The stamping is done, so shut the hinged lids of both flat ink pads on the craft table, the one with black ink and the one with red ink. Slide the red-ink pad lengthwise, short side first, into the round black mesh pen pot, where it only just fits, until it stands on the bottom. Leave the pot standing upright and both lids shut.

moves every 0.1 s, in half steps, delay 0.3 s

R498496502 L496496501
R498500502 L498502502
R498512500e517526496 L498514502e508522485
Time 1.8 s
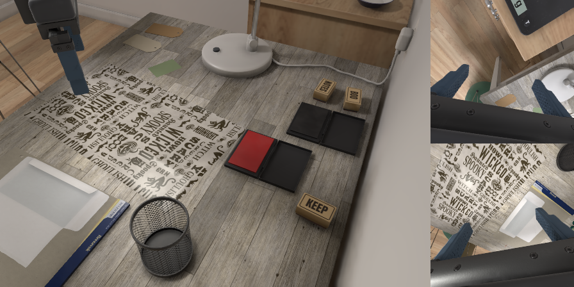C547 R448576360500600500531500405110e344481298 L517572525500600500531500405110e412532596

R498528500e514542498 L498530500e508540487
R498542502e517554496 L498544500e508552487
R498550502e521554495 L498550502e508554489
R496544501e519550497 L496544501e508548489
R496538501e516548498 L496538501e508546489
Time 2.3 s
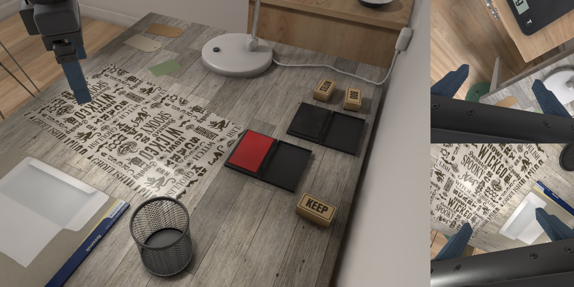C547 R448581360500600500531501405110e344484298 L517577525500600500531500405110e413536595

R496534501e514548498 L496532501e508544487
R498536502e517552496 L498536502e508548487
R498538500e517552496 L498538500e508548487
R498536500e514548498 L498536500e508544487
R498524502e512546500 L498526502e506538487
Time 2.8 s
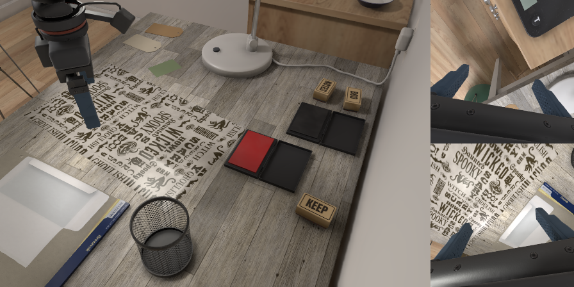C547 R447594361500600500531500405110e345496298 L517589525500600500531500405110e412548596

R498508502e512530498 L498508502e506524487
hold
hold
hold
hold
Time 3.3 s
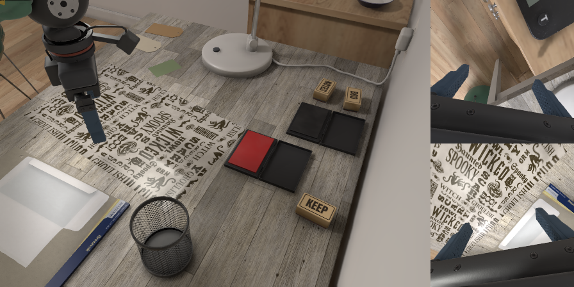C547 R448601361499600500531501405110e344506298 L517596525500600500531500405110e413557595

R541500508500490500460
R584500517500480500460
R602506521500476500460
R598504521498478498460e610576492
R578502518498482498460e591566497 L495494503
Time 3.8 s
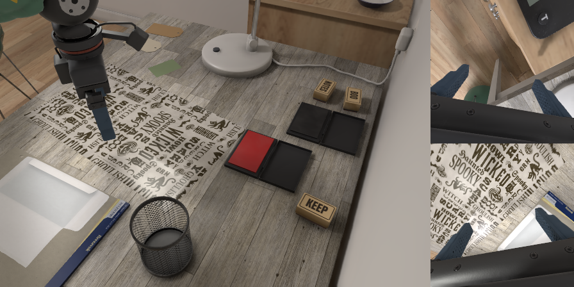C547 R454601362500600500536500407098e348508298 L517596525500600500531500405110e413557595

R559498513500486498460e573562499
R553496512500486498500e567568498 L493494503
R553498512498486498500
R553502510500488498500e563500526
R551502510500488498500e557454541
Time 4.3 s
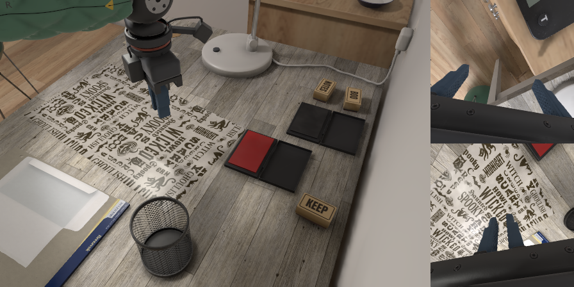C547 R477603366500600500552500414016e372525295 L517596525500600500531500405110e412557596

R553498512500488498500e559428555
R562498515500484498500e570414575
R578500518500480498500e583414591
R592500520498478498500e595448585
R598500521498478498500e598486573
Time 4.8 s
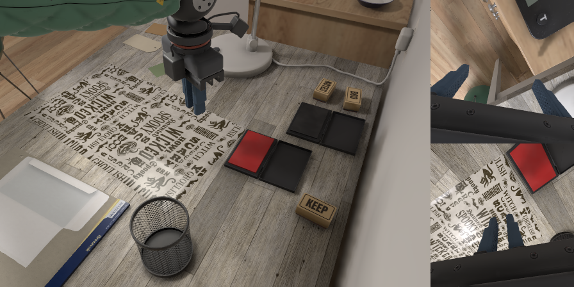C547 R493604369500600500562500421016e385522302 L517596525500600500531500405110e412557596

R600502519500478498500e597504569
R599502517500478498500e593510570
R600500519500476498500
R596504520500478498500
R596510518500480498500
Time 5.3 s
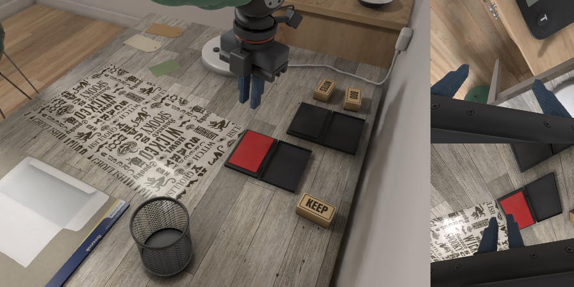C547 R520605374500600499577499436016e406509322 L517597525500600500531500405110e413557595

R597516516498484498500
R593526512498488498500
R590536509500490498500
R576536507501494496500
R552528504e558544561
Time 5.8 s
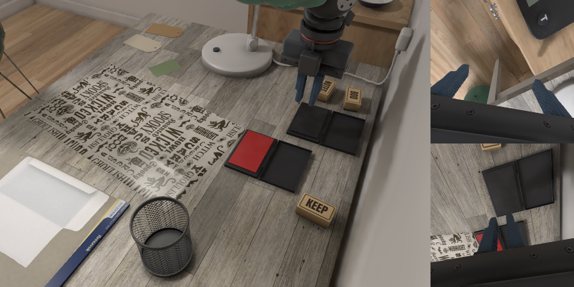C547 R547609379501600499587499452016e428515340 L517597525500600500531500405110e412557596

R526512500e542532545
R506498499
hold
R498494500
hold
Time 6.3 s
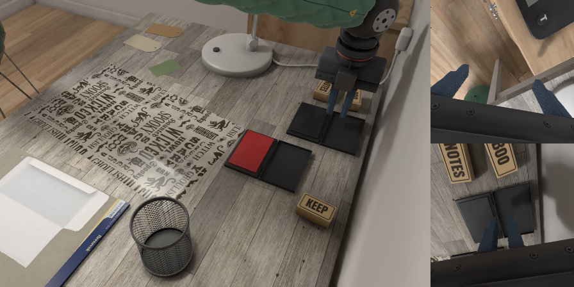C547 R563618380502600500589498455016e441524353 L517597525500600500531500405110e412557596

R500504498
R503514490 L498498502
R506520485
R508524485500500502500
R506524489
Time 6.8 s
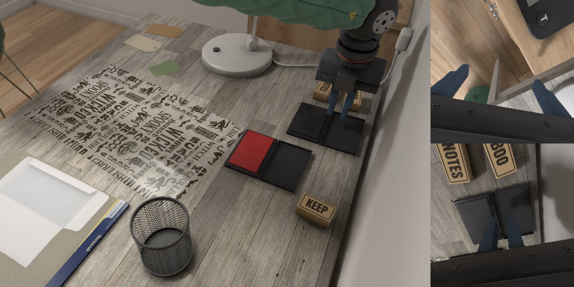C547 R563619380502600499589498455016e442524353 L517597525500600500531500405110e412557596

R501520494
R488512502
R476500511500500502500
R467494515
R465496517
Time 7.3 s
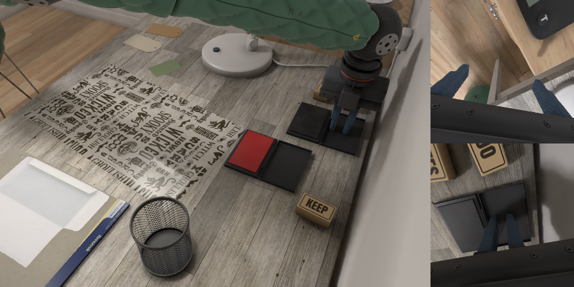C547 R565626377501600499589499455016e444530354 L517597525500600500531500405110e412557596

R467496515 L498498500
R467496515
R474494512
R487490506
R502486498
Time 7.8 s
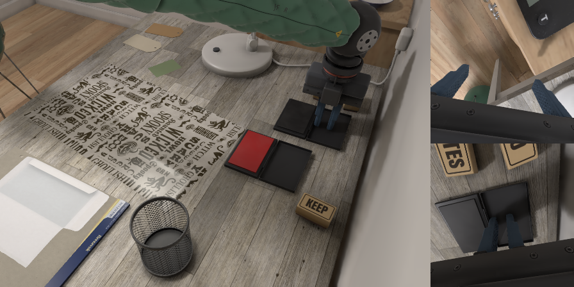C547 R557627381500600499589500455016e441526350 L517597525500600500531500405110e412557596

R520478489500500498500
R535478483499500496500
R544486476
R539494480
R520504489
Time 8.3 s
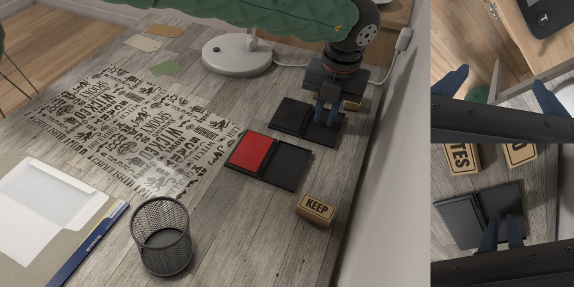C547 R558624380501600499589499455016e440525349 L517597525500600500531500405110e412557596

R505508497
R498510500
R496510501
R498504502
R498500502
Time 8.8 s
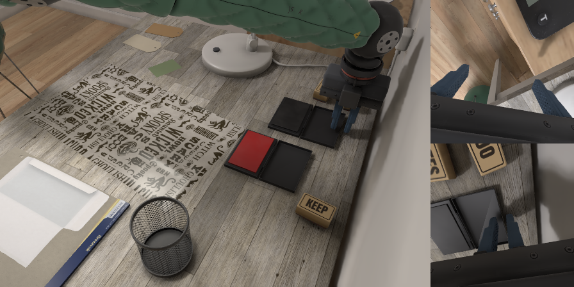C547 R565625376501600499589498455016e444530354 L517597525500600500531500405110e412557596

hold
R496496501500500500484
hold
hold
R498498500
R498496500
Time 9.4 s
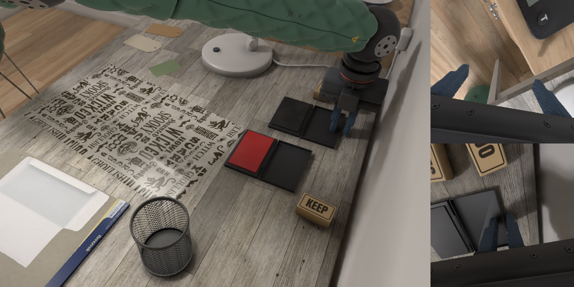C547 R565627376502600499589498455016e445531354 L517597525500600500531500405110e412557596

R498490502495500491500
R498480502490500482500e497480510
R496472501486500474500
R494470501485500467500
R491472503483500467500
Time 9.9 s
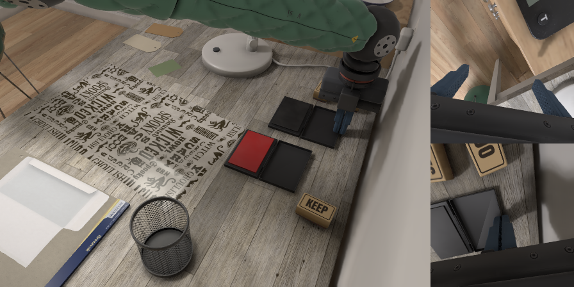C547 R565627377504600498589496455002e444530353 L517597525500600500531500405110e412557596

R491472503483500467500
R491472505483500465500e491460521
R489474504483500467500e491478507 L498498502
R487476506481500467500e493498491
R487476504483500465500e495510481
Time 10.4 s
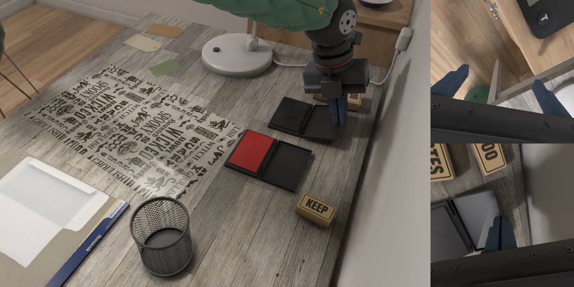C547 R565620377532593483583464458002e436514351 L517596525500600500531500405110e412557596

R485478504483500465500e498516484 L498496500
R485478506481502467500e505512497
R484478510481502467500e511506510
R484480510483500465500e514508512
R482482510483500465500e515514508
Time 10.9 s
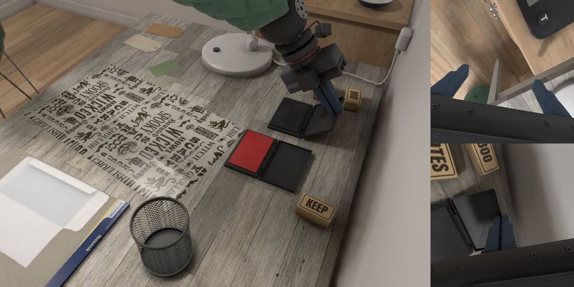C547 R562615378560574469566433466002e429509346 L517597525500600500531500405110e412557596

R481484507483500467500
R480484509481500467500
R480486511481500465500
R478486513483498465500
R478488511483498467500
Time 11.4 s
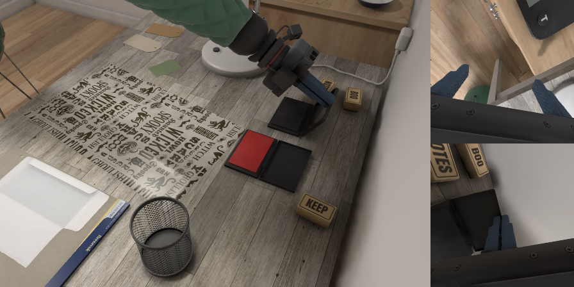C547 R558611380579546459541411479002e429509345 L517596525500600500531500405110e412557596

R483492508486500472500
R487494506489500478514
R491494503494502489500
hold
hold
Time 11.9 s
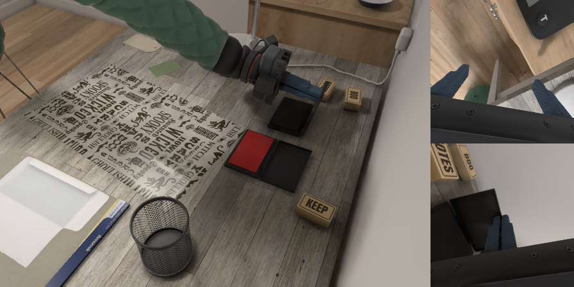C547 R553609383588513455511401494002e433514347 L517596525500600500531500405110e412557596

R496494501
R487492506504500511500
R480488511511500522500
R487468508514500526500
R500456498516500531500
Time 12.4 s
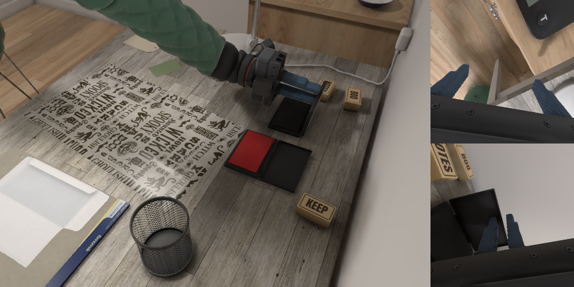C547 R552608383588507454506400497016e434515348 L517596525500600500531500405110e412557596

R522464485517500533500e482472499
R542480478517500535500
R546500478517500535500
R537516483519500535500
R518522489519500533500
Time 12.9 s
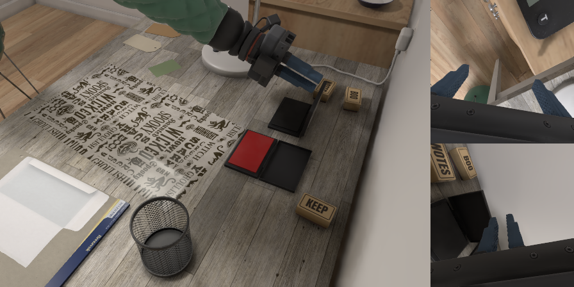C547 R552602383583535457531406484016e425506343 L517596525500600500531500405110e412557596

R500520498516500531500
R494510501509500520500
hold
hold
hold
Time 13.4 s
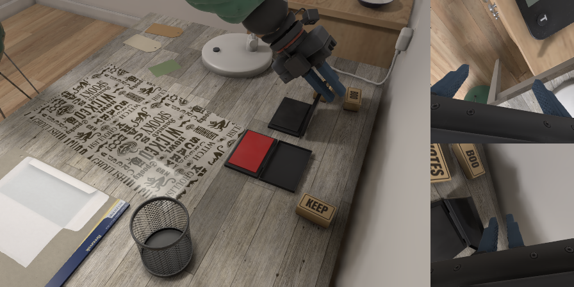C547 R560607379566566465559425470016e426505346 L517597525500600500531500405110e412557596

hold
hold
R496492501
hold
R496494501
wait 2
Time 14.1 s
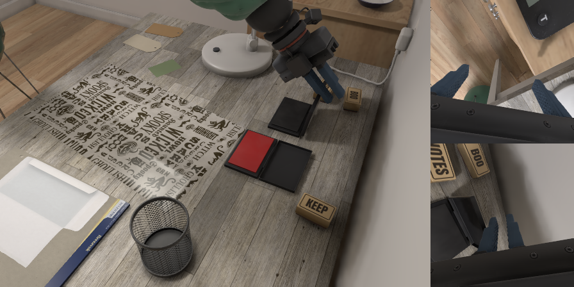C547 R560607379565569466561427469016e426504346 L517597525500600500531500405110e412557596

R476498511508500513500
R456504522516500529500
R448508525517500533500
R448518525517500535500
R452526525517500535500
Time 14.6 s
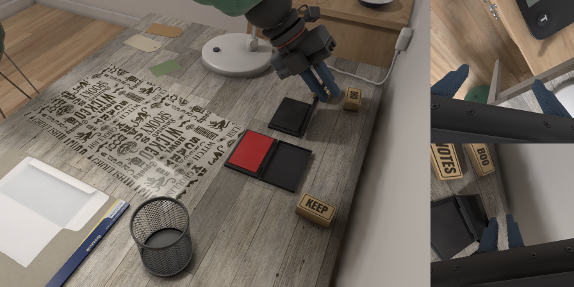C547 R556607381559574469566433466016e425504345 L517597525500600500531500405110e412557596

R454534525517500535500
R461538520517500533500
R467538515517500533500
R478534511516500531500
R487526506514500526500
